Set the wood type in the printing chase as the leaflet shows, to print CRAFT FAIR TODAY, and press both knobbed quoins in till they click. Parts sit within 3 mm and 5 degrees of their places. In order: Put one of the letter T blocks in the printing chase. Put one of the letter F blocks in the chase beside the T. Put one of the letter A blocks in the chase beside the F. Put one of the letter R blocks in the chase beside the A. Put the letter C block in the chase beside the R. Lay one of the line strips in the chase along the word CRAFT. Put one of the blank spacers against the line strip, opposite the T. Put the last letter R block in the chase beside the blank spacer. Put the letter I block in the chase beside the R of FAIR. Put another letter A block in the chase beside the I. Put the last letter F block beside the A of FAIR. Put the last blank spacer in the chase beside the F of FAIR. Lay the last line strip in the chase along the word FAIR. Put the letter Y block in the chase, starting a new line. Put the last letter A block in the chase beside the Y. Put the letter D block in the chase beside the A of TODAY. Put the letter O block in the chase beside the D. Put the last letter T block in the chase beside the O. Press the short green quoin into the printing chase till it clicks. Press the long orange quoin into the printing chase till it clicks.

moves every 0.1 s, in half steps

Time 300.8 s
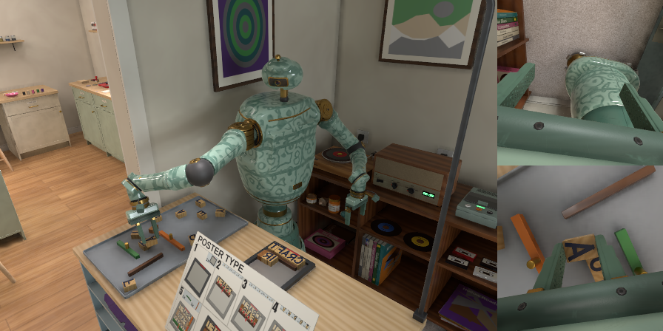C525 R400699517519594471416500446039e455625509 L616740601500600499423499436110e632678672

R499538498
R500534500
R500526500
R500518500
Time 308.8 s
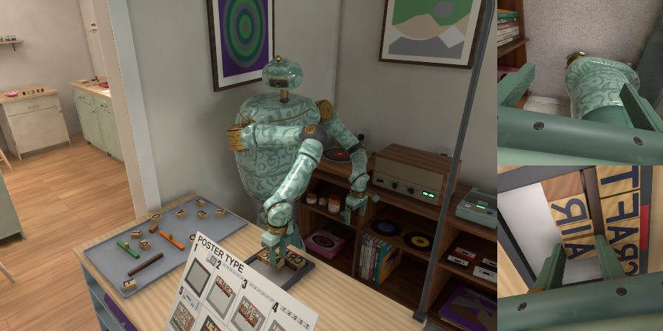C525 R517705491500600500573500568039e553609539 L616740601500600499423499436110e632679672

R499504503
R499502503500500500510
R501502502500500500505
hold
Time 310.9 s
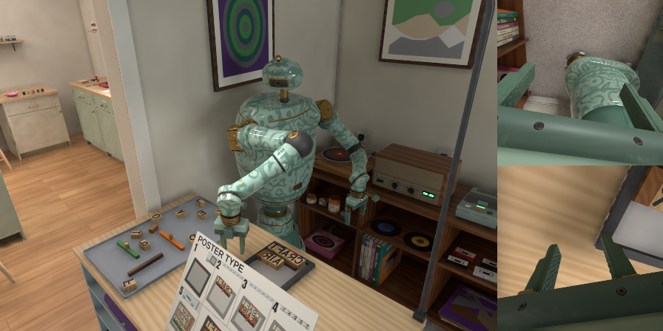C525 R475699498500600500595499468053e538608521 L616740601500600499423499436110e632679672

R392500499501582502500e428520442
R395500494501582502500
R395500490501582502500
R397498485498582501500
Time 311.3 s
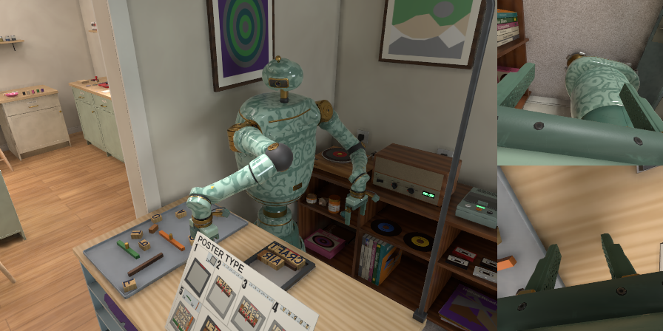C525 R452699496500600500557500418053e520614509 L616739601500600499423499436110e632679672

R398500480498582501500
R396500476501582502500
R397500472501582502500
R399500467499582503500
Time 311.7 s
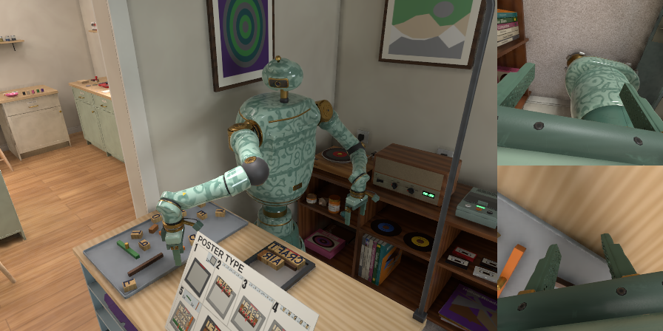C525 R429699491500600501497501400053e500622503 L616739601500600499423499436110e632679672

R401500462499582503500e405536492
R401500455498582501500
R401500451498582501500
R404500448499580503500
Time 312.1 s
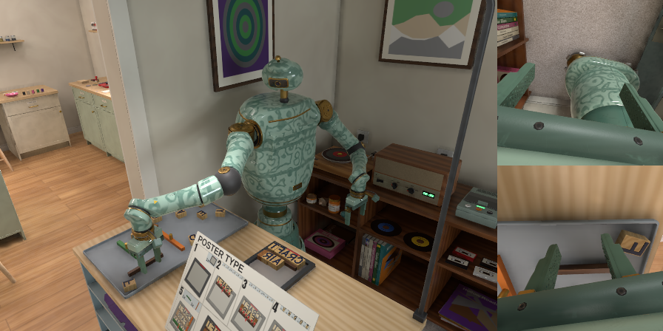C525 R407698481501600501439501421053e478631503 L616739601500600499423499436110e632679672

R410502447497576503500
R429502455496560501500
R450502466496542501500
R474500478496524501500
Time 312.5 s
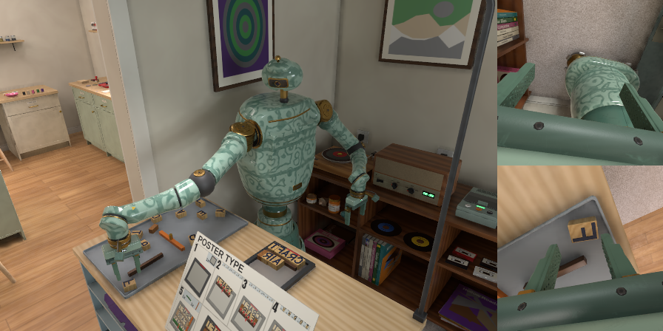C525 R393699473500600501412500452053e456636510 L616739601500600499423499436110e632679672

R490500487496510501500
hold
hold
hold
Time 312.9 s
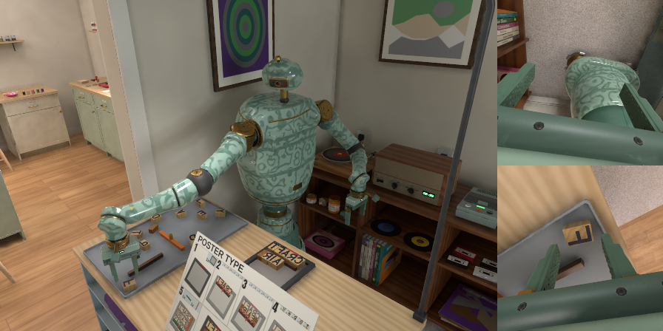C525 R392699472499600500411499455053e453636511 L616739601500600499423499436110e632679672

hold
hold
R502500499
hold
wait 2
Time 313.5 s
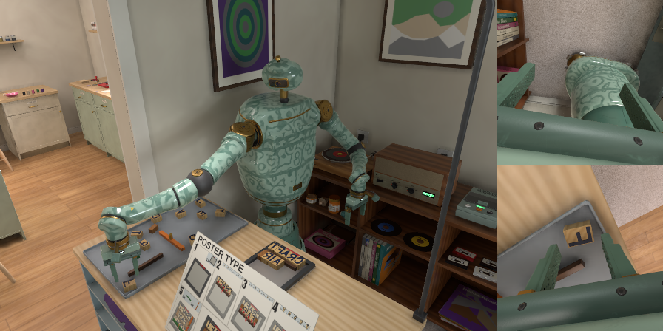C525 R392699472499600500411499454053e454636511 L616739601500600499423499436110e632679672

R502514499
R504530499
R502534499
R500528500
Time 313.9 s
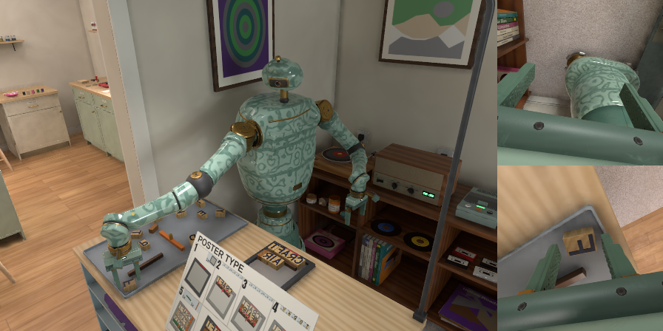C525 R393705472499600500411499454053e453638512 L616739601500600499423499436110e632679672

R500516500
R500506500
hold
hold
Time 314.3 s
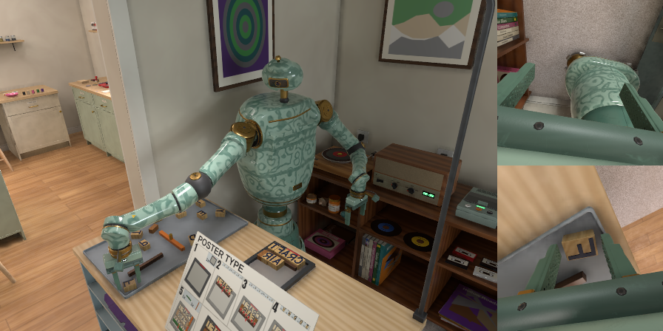C525 R393707471499600500411499454053e452639512 L616740601500600499423499436110e632679672

R498498501500500500477
hold
hold
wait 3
R501476502
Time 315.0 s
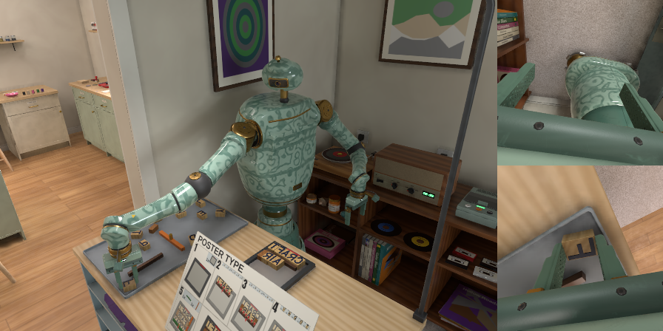C525 R393707471499600500411499454039e452639512 L616740601500600499423499436110e632679672

R503454503500498500500
R517448510499486498500
R536452520501472497500
R557470531502454499500
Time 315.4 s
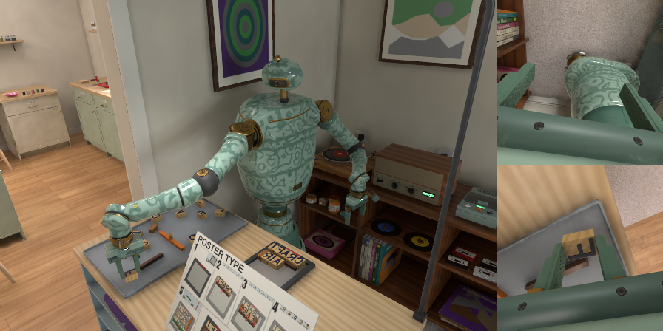C525 R396696474500600499416499445039e461634507 L616739601500600499423499436110e632679672

R574490540502440499500
R588498543502432499500
R595500544502426499500
R597500544504424499500e600460493
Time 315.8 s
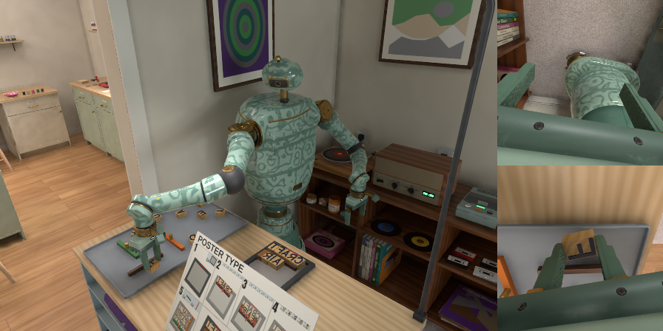C525 R414695482499600498453498412039e484629502 L616740601500600499423499436110e632679672

R597500539504424499500e592456500
R597500533502426499500
R593500530502430499500
R573498523502444499500
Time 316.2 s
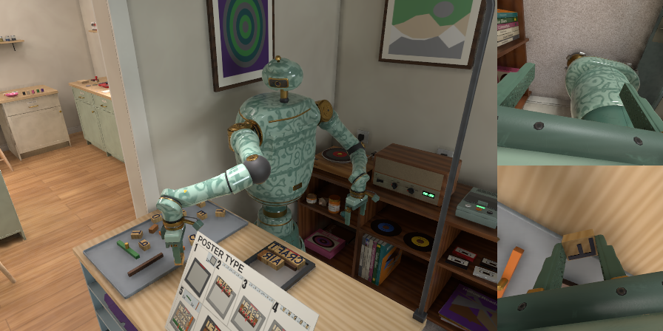C525 R435695489499600499506499400039e504620503 L616740601500600499423499436110e632679672

R553500514502460499500
R531500507502476499500
R514500503502488499500
R505500502
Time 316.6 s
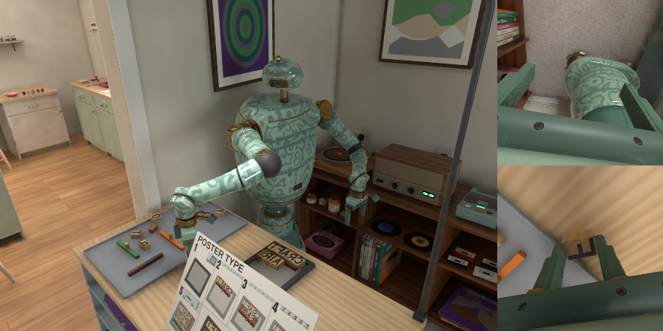C525 R443695491500600500526500404039e511618505 L616740601500600499423499436110e632679672

hold
hold
hold
B502501500
B507504500
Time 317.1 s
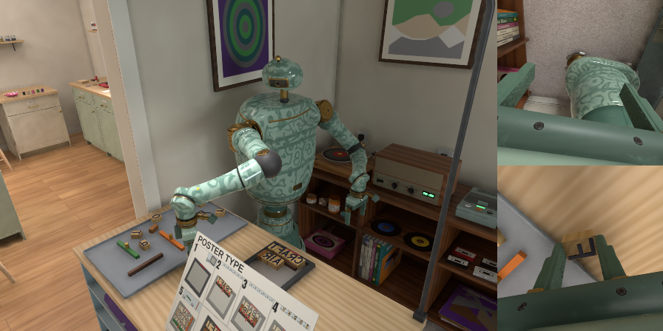C525 R443695491500600500527500404039e511617505 L616739601500600499423499436110e633679672

B512508500
B516511500
B520513500
B524515500
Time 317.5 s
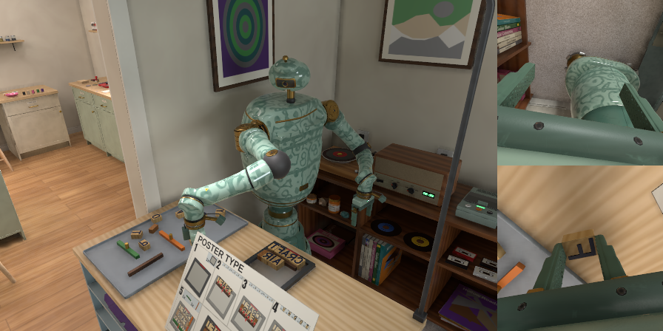C525 R451695489500600500527500404039e519617503 L624739599500600499423499436110e641679670

B526517500
B527519500
B528519500
B528518500
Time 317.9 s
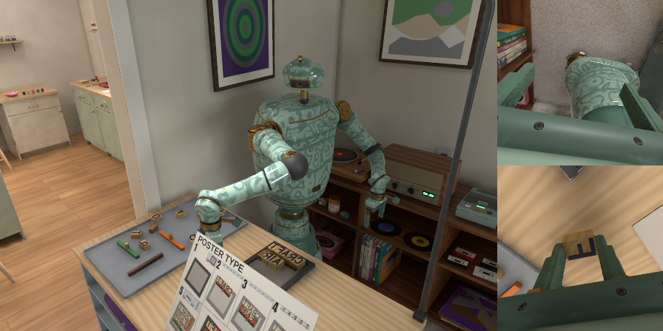C525 R465695485500600500527500404039e533618499 L638740595500600499423499436110e654679666

B526517500
B524516500
B521514501
B517511501
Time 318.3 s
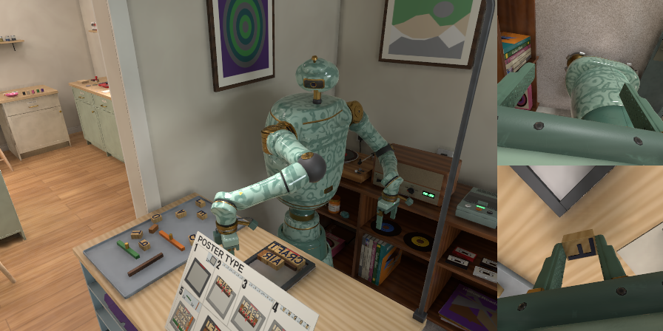C525 R477695481500600500527500404039e545618495 L650740591500600499424499436110e666679662

B513508500
B509506500
hold
hold
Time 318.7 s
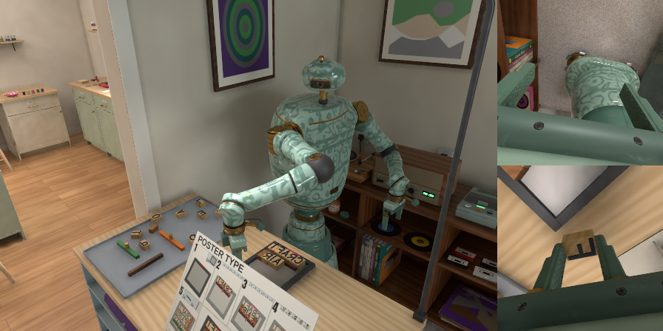C525 R482695480500600500527500404039e550618494 L655740590500600499424499435110e671679661

hold
hold
hold
R513498510500480500500
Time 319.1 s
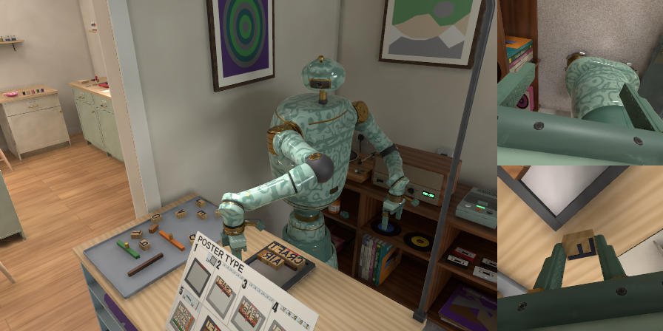C525 R482695480500600500527500404039e550618494 L655740590500600499424499435110e671679661

R524496518499456498500
R540496525499436498500
R552498529500420500500
R558498527500412500500
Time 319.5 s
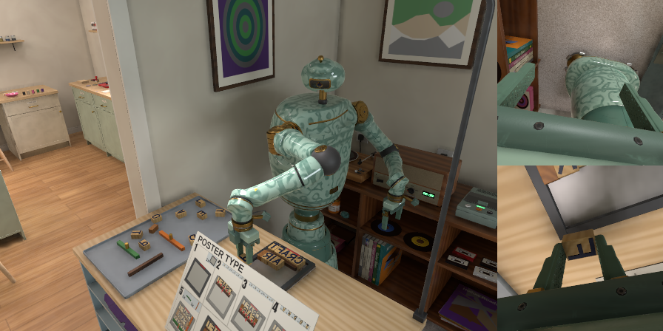C525 R490695485500600500567500426039e556611497 L655740590500600499424499435110e671679661

R556500521500410500500
R555500515502410499500
R558500510502412499500
R560500504499412498500
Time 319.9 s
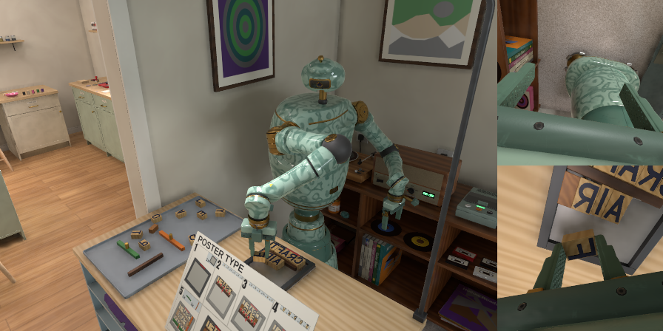C525 R503695488499600500599501485039e565605503 L655740590500600499424499435110e671679661

R560502500499412498500e528470528
R558506494502412499500e527476526
R554506490502418499500e527484524
R545506489499434498500e518486519
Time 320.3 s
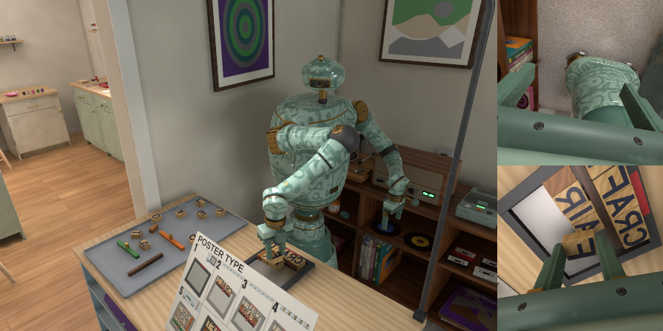C525 R516696487499600500587500549039e572600509 L655739590500600499424499435110e671679661

R531504492499454498500
R517502495500474500500
R507500497500488500500
hold
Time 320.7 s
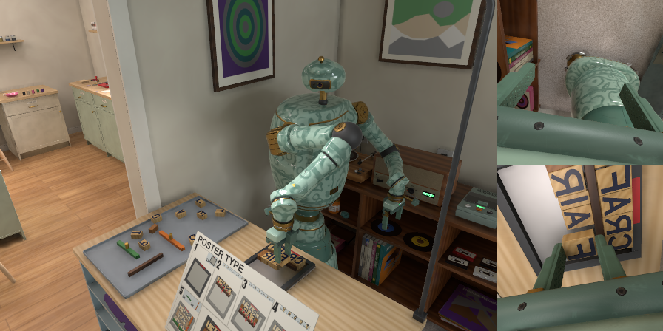C525 R521697485500600500573500569039e574599511 L655739590500600499424499435110e671679661

hold
hold
R503516501
R504534500
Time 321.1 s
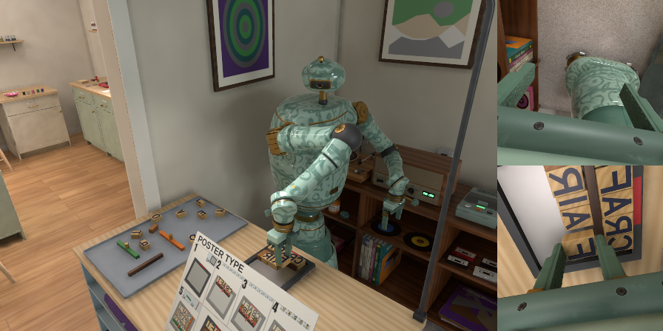C525 R521700486500600500573500569039e574600510 L655739590500600499424499435110e671679661

R503536501
R501530502
R500520504
R498510505
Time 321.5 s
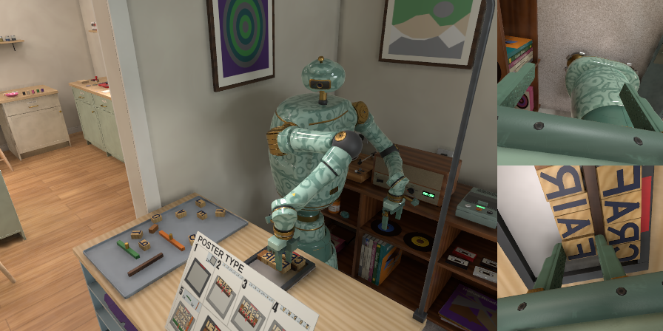C525 R521706486500600500573500569039e574605508 L655740590500600499424499435110e671679661

R500504504
R501502502500500500510
R500500500500500500505
hold
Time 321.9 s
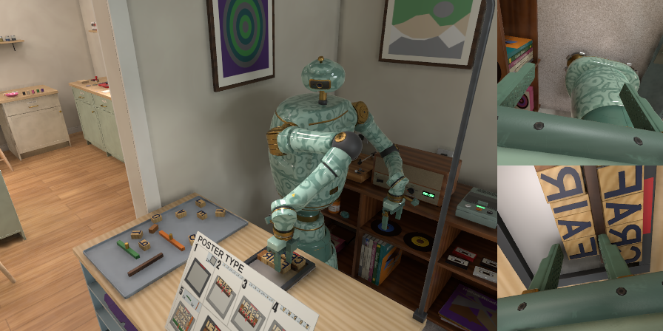C525 R521706486500600500573500568044e574606508 L655739590500600499424499436110e671679661

hold
hold
hold
R498482501
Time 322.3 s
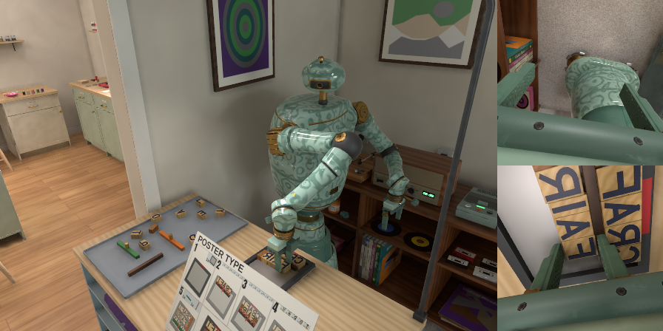C525 R521706486500600500573500569044e574606508 L655740590500600499424499435110e671679661

R494466502500502500500
R479464512500512500500
R459470522500524500509
R434484534500540500500
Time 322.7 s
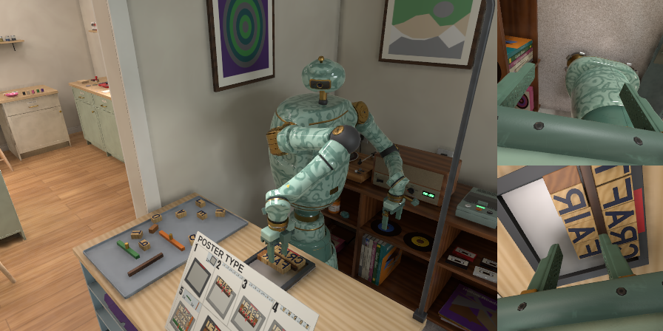C525 R515699490500600500581500558053e572601508 L655740590500600499424499435110e671679661

R414496544500554500500
R401500554500562500500e419504452
R395500556500564500500
R394500559500566500500
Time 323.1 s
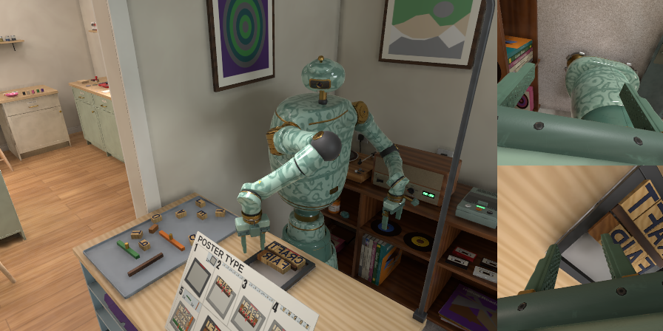C525 R493699501500600500599500514053e555601499 L655739590500600499424499436110e671679661

R394500559500568500500
R393500557503566501500
R392500558503566501500
R393500557501566502500
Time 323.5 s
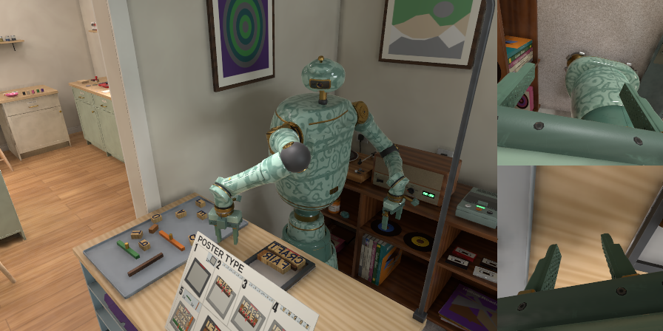C525 R469699514501600500593500463053e531607492 L655740590500600499424499435110e671679661

R393500557501566502500
R393500557500566500500
R393500557499566503500
R393500557501566502500
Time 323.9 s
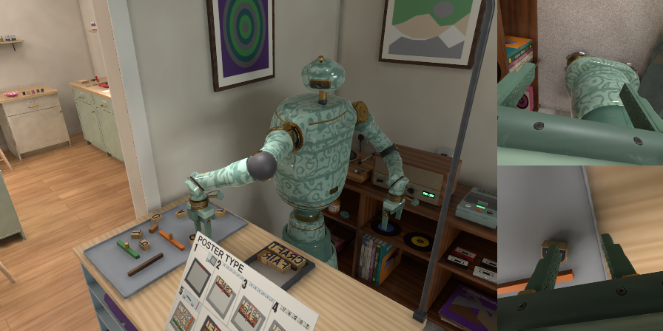C525 R446699527500600500563500423053e506614493 L655739590500600499424499435110e671679661

R393500557501566502500
R392500558501566502500
R393500557501566502500
R395500554499566503500
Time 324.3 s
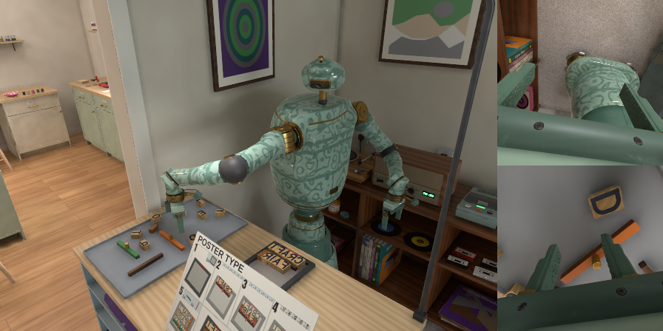C525 R422699540501600500517500401053e484621503 L655739590500600499424499435110e671679661

R393500555499566503500
R395500554501564502500
R399502550501560502500
R421502540499548503500
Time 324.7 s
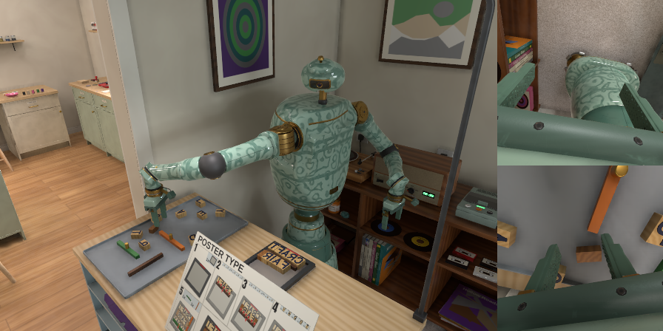C525 R400699553501600500470501405053e465625521 L655739590500600499424499436110e671679661

R444502528500534504500
R468500512500518504500
R486500501499508503500
hold
